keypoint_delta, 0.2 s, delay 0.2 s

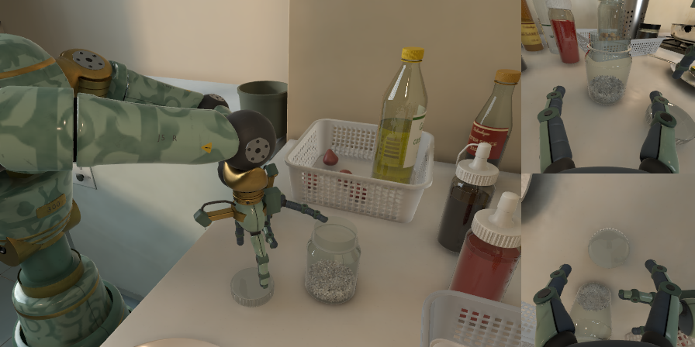R -20 331 367, 0 100 0, -38 0 92, 77, tips 0 -44 96, 0 43 97. L 50 333 429, 58 17 -80, -81 0 -59, 83, tips 0 50 96, 0 -49 97. Camera 392, -1 48 88, 100 2 0

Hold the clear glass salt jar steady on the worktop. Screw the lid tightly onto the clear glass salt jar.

R501517501501501496498501504i500500500 L516504479
